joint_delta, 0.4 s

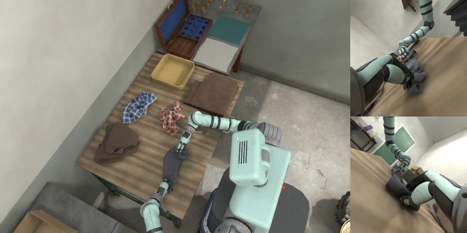R joints 25 30 -10 100 123 -81 -43, 460 -101 819, 7 61 -79, 9 78 62, 14, tips 13 26 104, 18 53 105, 3 53 105. L joints 36 55 -37 107 126 -54 -48, 438 102 815, 4 -47 -88, -7 88 -47, 0, tips 11 -43 102, 18 -39 104, 2 -40 104. Torso joints 186. Base. Camera 185 371 2148, 26 -43 -86, -89 -45 -5

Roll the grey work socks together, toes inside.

R501489497489498503489486t500505500i500491499m500491499 L500498499497500499498500t506476485i498518490m503508495 B500500500
